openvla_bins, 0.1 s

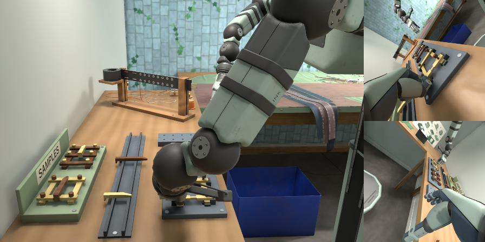R 142 -45 1112, 1 94 34, -38 32 -87, 81, tips 13 -10 103, 18 89 104, 3 90 105, -11 90 102. L -20 174 651, -12 87 48, 5 49 -87, 0, tips 29 -55 84, 17 -35 53, 4 -34 54, -8 -32 49. Base. Camera 399, 1 -94 -34

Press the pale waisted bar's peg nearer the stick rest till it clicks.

128 128 128 128 128 128 255 128 128 128 128 128 128 128 128 128 128 128 128 128 123 127 128 128 128 0 128 128 128 128 128 128 128 128 128 128 128 128 128 128 128
